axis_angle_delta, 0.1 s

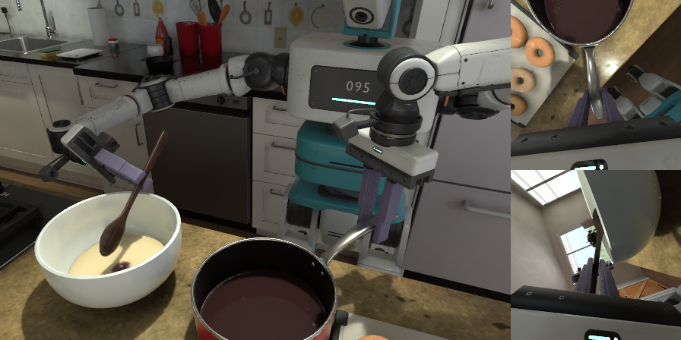R 469 -329 156, 31 95 -3, -49 13 -86, 15. L 403 75 111, 0 0 -100, -64 -77 0, 26. Camera 930 56 496, -82 -30 -49, -34 94 1

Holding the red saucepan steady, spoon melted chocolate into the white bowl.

right position: -0.3 0.7 0.5; rotation: -0.89 -0.27 0.36 9.6; gripper: 0.0
left position: 0.0 0.0 0.0; gripper: 0.0
